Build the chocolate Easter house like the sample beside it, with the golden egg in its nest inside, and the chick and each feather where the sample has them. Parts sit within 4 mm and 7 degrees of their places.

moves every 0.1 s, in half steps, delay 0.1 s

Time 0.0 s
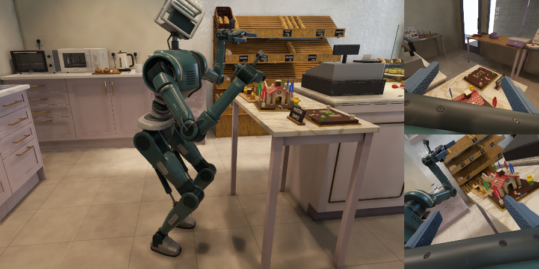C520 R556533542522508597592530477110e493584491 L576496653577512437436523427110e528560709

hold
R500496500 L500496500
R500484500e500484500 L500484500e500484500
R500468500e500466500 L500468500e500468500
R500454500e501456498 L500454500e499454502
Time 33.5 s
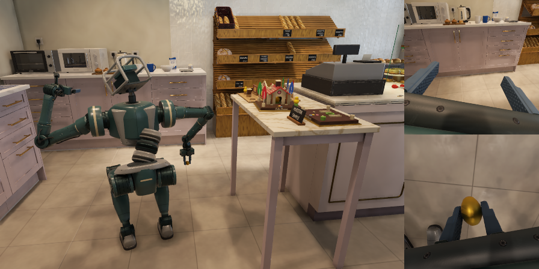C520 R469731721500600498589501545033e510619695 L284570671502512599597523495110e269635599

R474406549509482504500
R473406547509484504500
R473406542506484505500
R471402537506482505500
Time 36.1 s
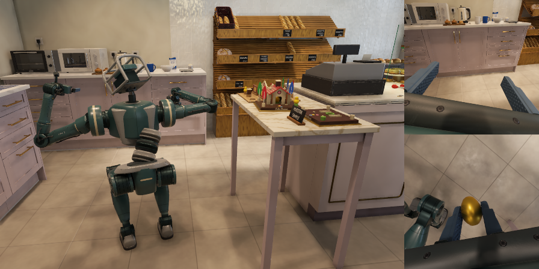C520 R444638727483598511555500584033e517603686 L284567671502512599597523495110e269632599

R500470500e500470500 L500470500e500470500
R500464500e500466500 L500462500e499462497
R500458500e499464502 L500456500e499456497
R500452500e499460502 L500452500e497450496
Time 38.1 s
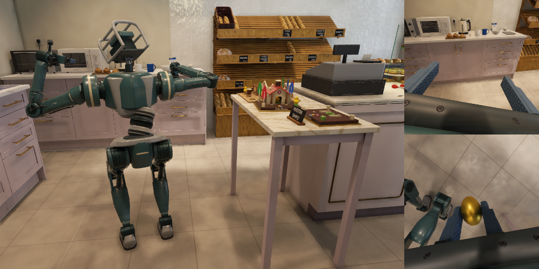C520 R444593727483598511555500584033e517561687 L284523671502512599597523495110e269588599

R500456500e500454500 L500458500e500458500
R500458500e500458500 L500458500e500460500
R500458500e500458500 L500456500e500456500
R500456500e500456500 L500456500e500456500
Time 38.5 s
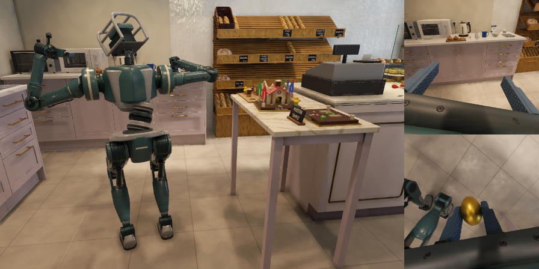C520 R444584727483598511555500584033e517552687 L284513671502512599597523495110e269579599

R499456502e500456500 L500458500e500458500
R500458500e500458500 L500458500e500458500
R500460500e501460498 L500460500e500460500
R500460500e500460500 L500460500e500460500
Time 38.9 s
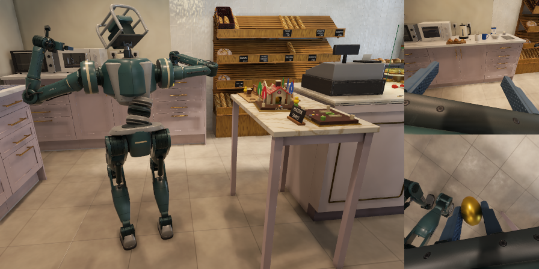C520 R444574727483598511555500584033e517542687 L284504671502512599597523495110e269569599

R500462500e500460500 L500462500e502462501
R500458500e500458500 L500458500e500458500
R500458500e500458500 L500458500e500458500
R500460500e500460500 L500460500e500460500
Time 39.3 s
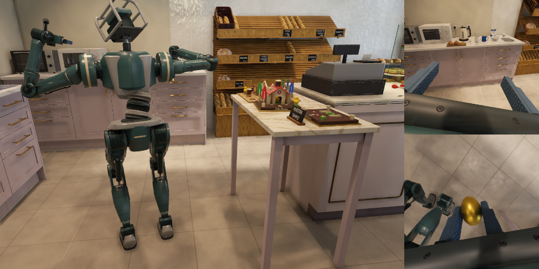C520 R444565727483598511555500584033e517533687 L284495671502512599597523495110e269560599

R500460500e500460500 L500460500e500460500
R500458500e500460500 L500458500e500458500
R500458500e501458498 L500460500e500460500
R500460500e500460500 L500460500e500460500
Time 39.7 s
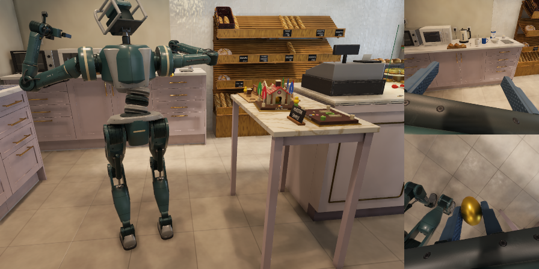C520 R444556727483598511555500584033e517524687 L284486671502512599597523495110e269551599

R500460500e500462500 L500460500e500462500
R500462500e501460498 L500462500e502462501
R500462500e501458498 L500462500e503464504
R500466500e502458496 L500466500e504468506
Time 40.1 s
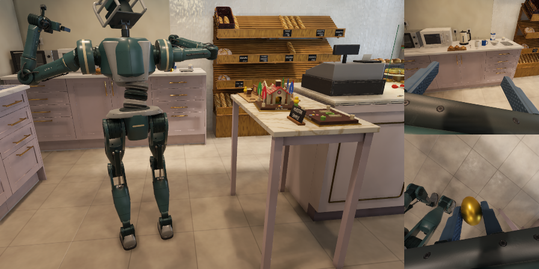C520 R444548727483598511555500584033e517515687 L284477671502512599597523495110e269542599

R500472500e502464496 L500472500e504474506
R500478500e501474498 L500478500e502480501
R500484500e501484498 L500484500e498484499
R500490500e500492500 L500490500e498490499
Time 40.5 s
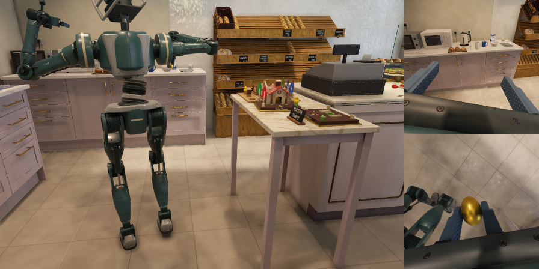C520 R444542727483598511555500584033e517507686 L284471671502512599597524495110e270536600

hold
hold
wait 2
B500499498
B501496494
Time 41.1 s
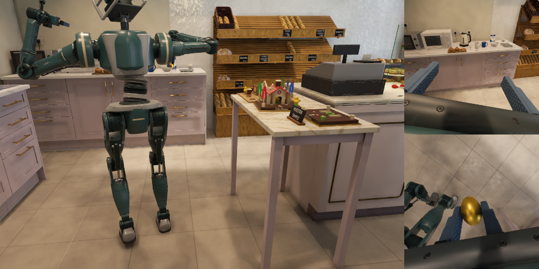C520 R444541727483598511555500584033e517507686 L284471671502512599597523495110e269535600

B502493489
B502490484
B503487479
B503483474
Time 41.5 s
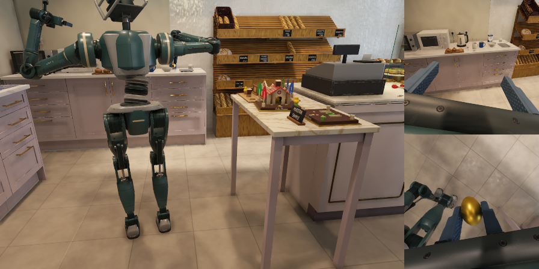C520 R449541727483598512557500582033e521507684 L288471677505512599597523492110e271535605

B504481469
B505478465
B505476461
B505473457
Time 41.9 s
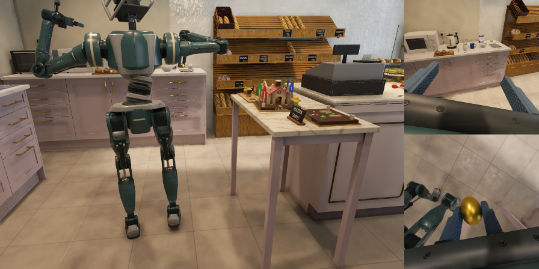C520 R466541727484598513565500576033e534507677 L301471691514512598596523483110e278535622

B506471454
B506469451
B506467447
B507465445
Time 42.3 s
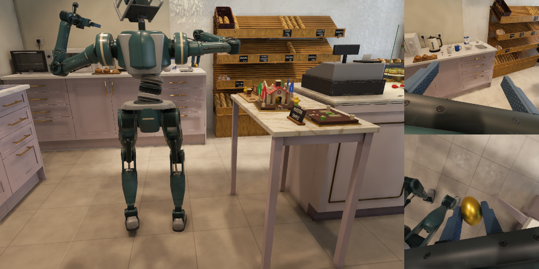C520 R492541723486598515575500566033e552507665 L323471711528512595592523470110e291535645

B507464443
B507463441
B507462439
B507461438
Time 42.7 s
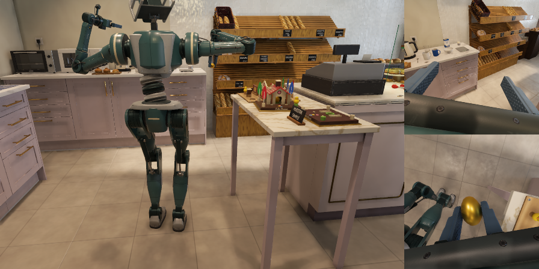C520 R523541714489598517585500552033e572507645 L354471731544512589586523454110e311535672

B507461437
B507460437
B507460437
B507461438
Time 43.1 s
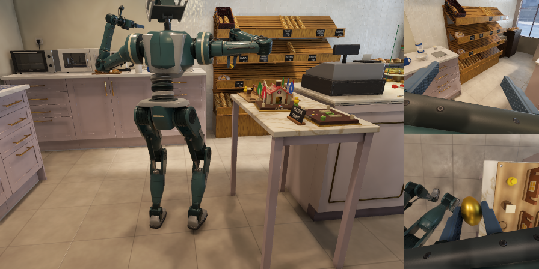C520 R555541697493598519594500535033e590507621 L393471747560512579575523439110e339535697

B507462438
B507463440
B507463442
B507465444
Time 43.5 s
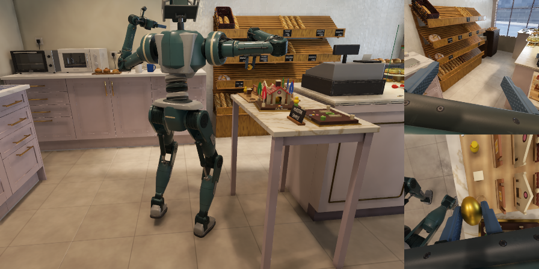C520 R582541675497598520599500517033e602507593 L432471754574512566562523425110e370535716

B506466446
B506468449
B506470453
B506473456
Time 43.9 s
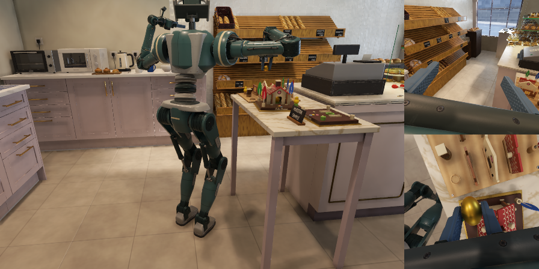C520 R604541649500598521600500498033e609507562 L472471754585512551548523415110e406535729

B505475459
B504478463
B504480468
B504483473
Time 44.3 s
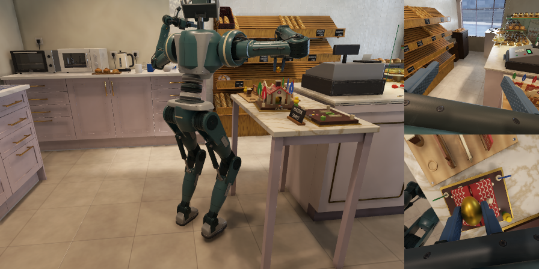C520 R615541632502598520599500488033e610507548 L494471751590512542538523411110e423535732

B504486478
B503489482
B502492487
B501495492
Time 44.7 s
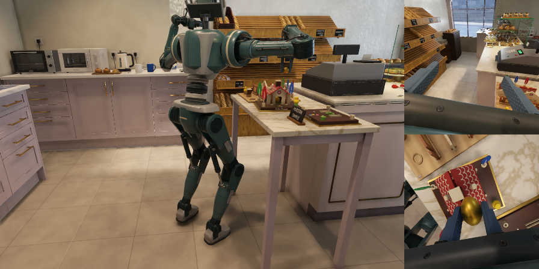C520 R621541620504598520598500480033e610507537 L509471748593512535532523408110e437535734

hold
hold
hold
R514514480498496499500
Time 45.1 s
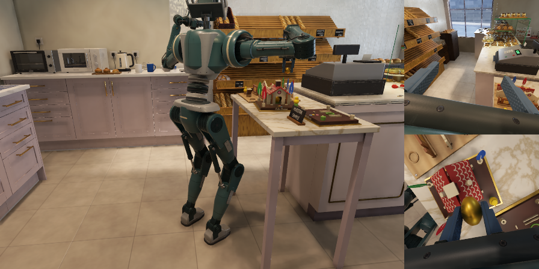C520 R622541618504598520598500479033e610507535 L512471747593512534530523408110e440535734

R533528456497490501500
R546540438496486500500
R553546428494482499500
R556550423494482499500
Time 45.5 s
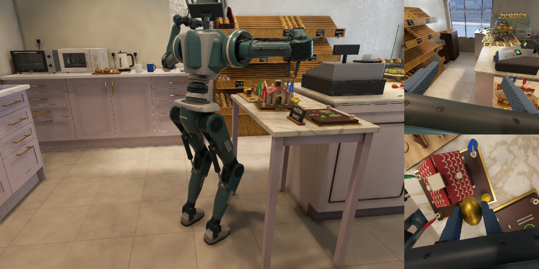C520 R628547610503598518599500485033e605508529 L512471747593512534530523408110e440535734

R558550422496482500500
R558550422496482500500
R558550424494482499500
R558548424494482499500e489504490
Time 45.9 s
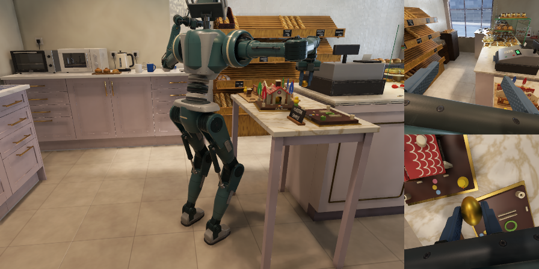C520 R641558592500599515600500499033e598509523 L512471747593512534530523408110e440535734

R558548424494482499500e496504494
R558550424494482499500e501502498
R555550424494482499500e505498503
R548542434495484497500e509500504
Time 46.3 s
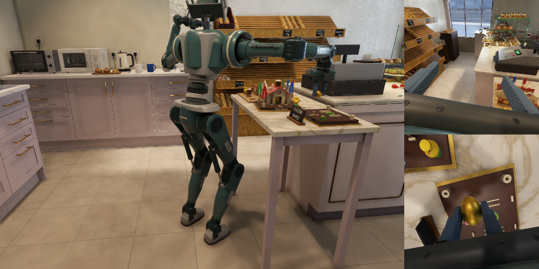C520 R653569575499600510599500513033e596509522 L512471747593512534530523408110e440535734

R541532449495488497500e510500507
R528522465496492498500e510500507
R517514479498494499500e506500505
R507506490e502500501
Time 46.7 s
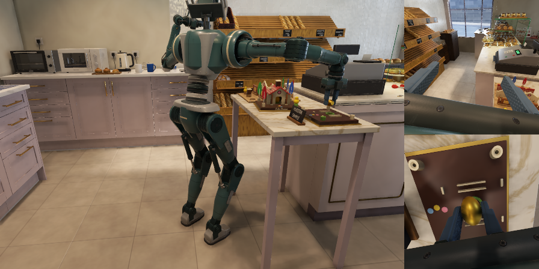C520 R662577563499600506598500522033e598509523 L512471747593512534530523408110e440535734

Re500500500
hold
hold
R498512499
R497524496501500498500
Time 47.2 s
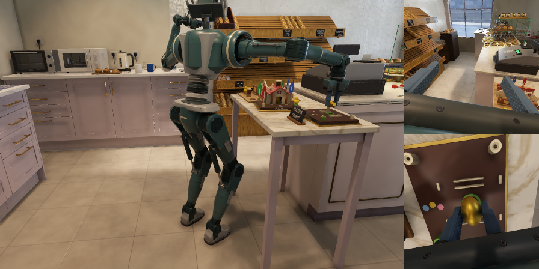C520 R663578562499600506597500523033e599509524 L512471747593512534530523408110e440535734

R497528496
R499526497
R500522500
R500516500
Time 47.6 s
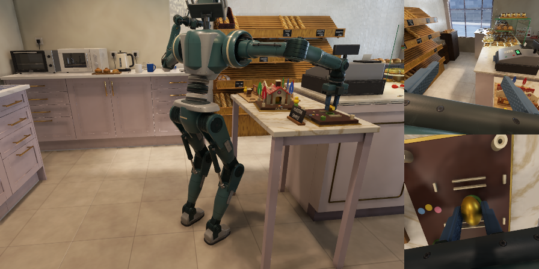C520 R662583561499600506597499524033e599509524 L512471747593512534530523408110e440535734

R500510500
R502504501500500500515
hold
hold
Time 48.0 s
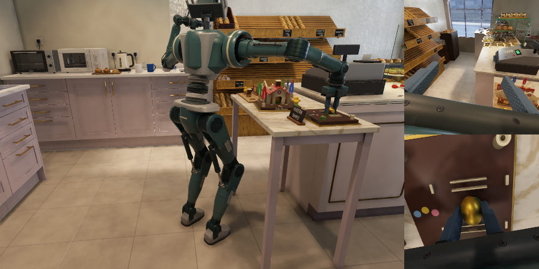C520 R663585561499600506597499524037e599509524 L512471747593512534530523408110e440535734

hold
R498500499498500499500
R498498499490500497500
R501496498482500496500
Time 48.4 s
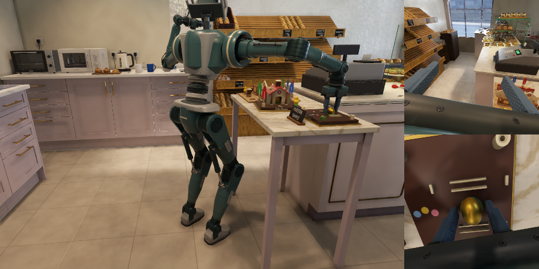C520 R663585561500600506597499524048e599509524 L512471747593512534530523408110e440535734

R501496498472500493500
R499496497466502492500
R501496498464502491500
R502496496464500491500
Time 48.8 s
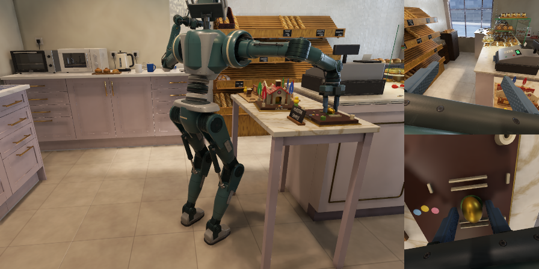C520 R662585561504599487597499523048e602509526 L512471747593512534530523408110e440535734

R502498496464500491500
R499498497464500491500
R499498497466500492500
R501498498466500492500
